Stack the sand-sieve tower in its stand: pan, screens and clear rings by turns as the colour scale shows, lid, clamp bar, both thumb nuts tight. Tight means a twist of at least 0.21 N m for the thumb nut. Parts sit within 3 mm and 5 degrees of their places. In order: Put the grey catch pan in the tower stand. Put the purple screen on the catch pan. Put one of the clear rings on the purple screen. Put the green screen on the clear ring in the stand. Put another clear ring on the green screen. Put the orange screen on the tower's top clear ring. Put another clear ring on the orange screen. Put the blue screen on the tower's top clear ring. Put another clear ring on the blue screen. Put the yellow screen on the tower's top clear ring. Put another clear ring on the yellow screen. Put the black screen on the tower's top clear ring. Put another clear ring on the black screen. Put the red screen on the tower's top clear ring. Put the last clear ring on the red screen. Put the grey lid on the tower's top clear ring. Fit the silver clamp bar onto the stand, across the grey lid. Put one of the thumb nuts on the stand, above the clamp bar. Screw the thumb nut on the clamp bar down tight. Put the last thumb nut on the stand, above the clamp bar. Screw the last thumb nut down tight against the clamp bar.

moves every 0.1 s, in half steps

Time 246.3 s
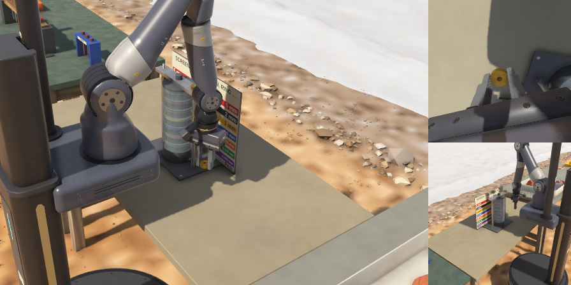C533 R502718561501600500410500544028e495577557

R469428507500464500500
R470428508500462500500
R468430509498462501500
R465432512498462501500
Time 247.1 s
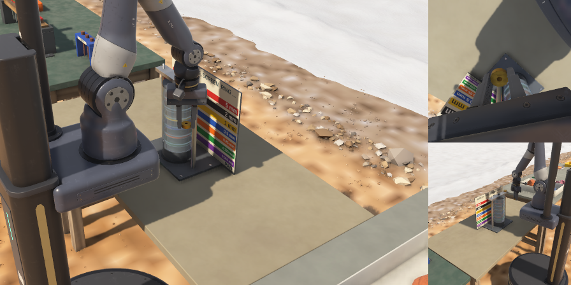C533 R487689569500600500401500489028e456556546

R463446540500464500500
R466448544501464502500
R468450547501462502500
R468450552501462502500
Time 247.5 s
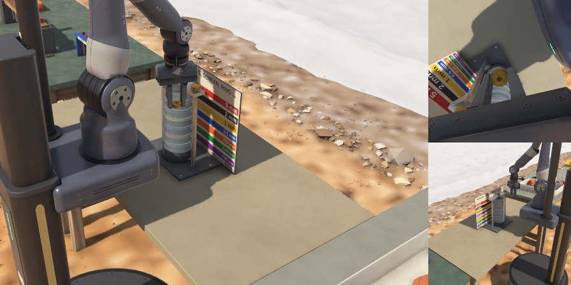C533 R479677579500600500408500461028e444554539

R470452555501464502500
R472456559500464500500
R473460560500464500500
R477462563501464502500
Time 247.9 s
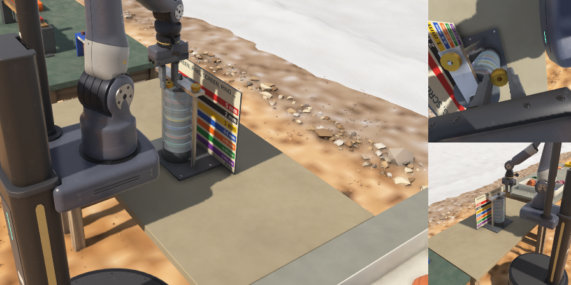C533 R473668592501600500422500438028e441554536

R482464567501464502500
R484468570500462500500
R485472569500462500500
R487474573503464501500
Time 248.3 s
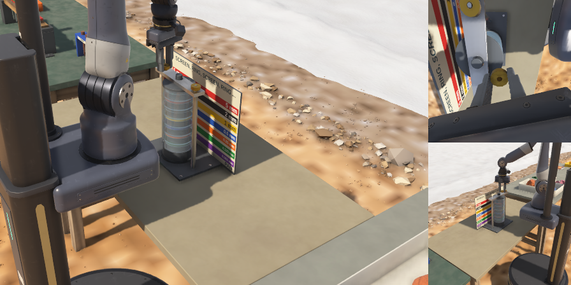C533 R469661607500600499442500418028e443554542

R489476572503464501500
R489476572500464500500
R490478569500466500500
R494482560500470500500
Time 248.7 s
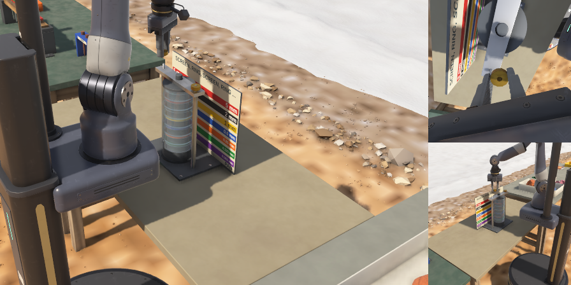C533 R467656623500600499466500406028e445556552

R495486547503476501500
R496492525503488501500
hold
R501498497500500500500
hold
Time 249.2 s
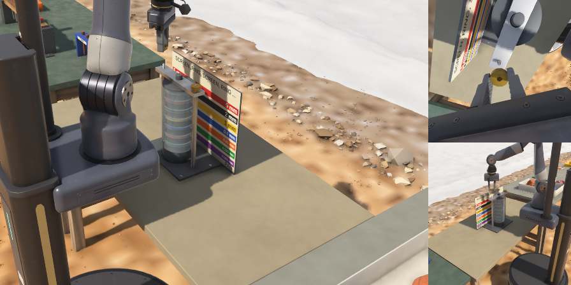C533 R466655628500600500474500404028e446557556

R501502497
R503524498
R505544497
R503548498
